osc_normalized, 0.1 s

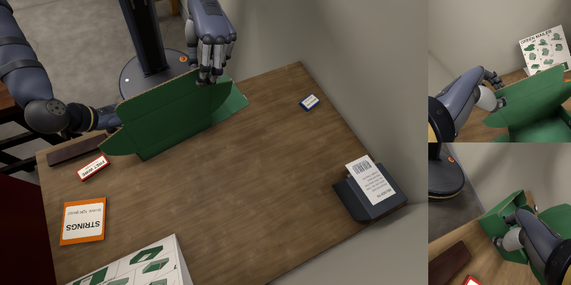R 604 -260 35, 22 9 -97, -36 93 0, 5, tips 17 34 124, 23 56 125, 6 52 124, -10 43 54, -22 42 51. L 688 -74 271, 31 -32 -89, -95 -5 -31, 23, tips 15 -29 123, 23 -66 125, 6 -67 125, -10 -40 65, -22 -39 59. Base. Camera 957 -207 631, -32 23 -92, 48 87 5

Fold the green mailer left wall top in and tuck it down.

[0.000, 0.000, 0.000, 0.000, 0.000, 0.000, 1.00, 0.000, 0.000, 0.000, 0.000, 0.000, 0.000, 0.000, 0.000, 0.000, 0.000, 0.000, 0.000, 0.000, 0.000, 0.000, 0.000, 0.000, 0.000, 0.000, 0.000, 0.000, 0.60, 0.000, -0.011, 0.004, 0.000, 0.016, 0.000, 0.000, 0.008, -0.001, 0.000, 0.000, 0.000, 0.000, 0.000, 0.000, 0.000, 0.000, 0.000]
